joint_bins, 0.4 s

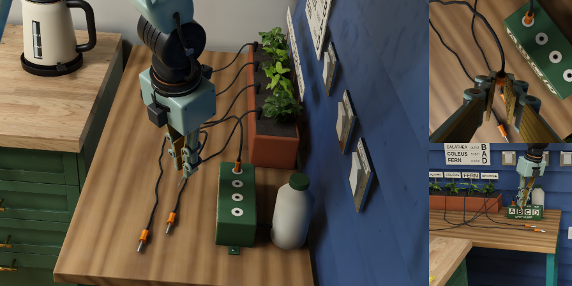R joints 32 24 133 21 9 -8, 567 -313 137, 25 -9 -96, -69 -72 -11, 14. Torso joints 153. Camera -330 -349 843, 81 -2 -59, 3 -100 7

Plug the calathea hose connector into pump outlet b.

124 131 140 169 67 121 0 128
